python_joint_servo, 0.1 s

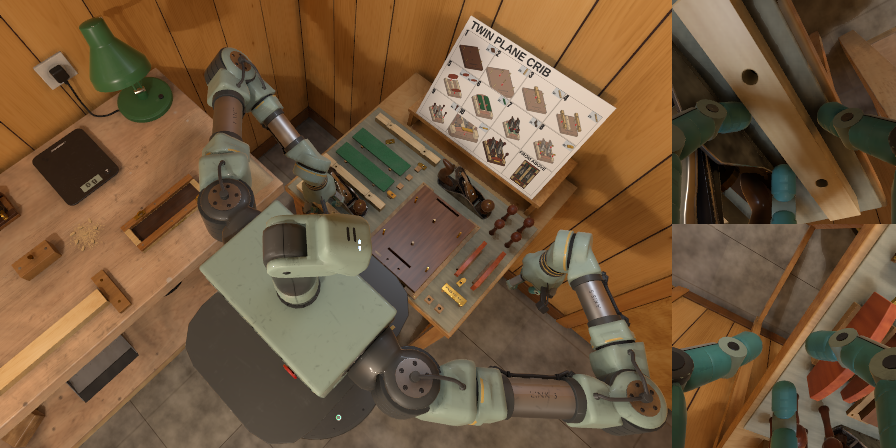R joints 81 55 -92 105 -128 99 111, 473 -300 115, 0 0 -100, 0 100 0, 34, tips 0 -25 147, 22 12 147, -22 13 146. L joints 84 54 -128 139 -157 79 -106, 312 251 22, 12 0 -99, -99 0 -12, 50, tips 0 33 147, 28 -16 147, -28 -17 147. Torso joints 429. Base. Camera -53 -159 1153, 28 27 -92, 70 -72 0
right.servo_j([1.420, 0.953, -1.600, 1.841, -2.233, 1.735, 1.939])
right.gripper.move(0.034)
right.move_thumb(0.000, -0.025, 0.147)
right.move_index(0.022, 0.012, 0.147)
right.move_middle(-0.022, 0.013, 0.146)
left.servo_j([1.472, 0.947, -2.235, 2.418, -2.736, 1.377, -1.847])
left.gripper.move(0.050)
left.move_thumb(0.000, 0.033, 0.147)
left.move_index(0.028, -0.016, 0.147)
left.move_middle(-0.028, -0.017, 0.147)
torso.move(0.429)
base.move(0.000, 0.000, 0.000)

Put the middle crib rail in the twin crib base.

right.servo_j([1.423, 0.946, -1.603, 1.836, -2.231, 1.743, 1.936])
right.move_thumb(0.000, -0.024, 0.147)
right.move_index(0.022, 0.013, 0.147)
left.servo_j([1.472, 0.947, -2.235, 2.419, -2.737, 1.377, -1.846])
left.move_index(0.028, -0.017, 0.146)
left.move_middle(-0.028, -0.017, 0.146)
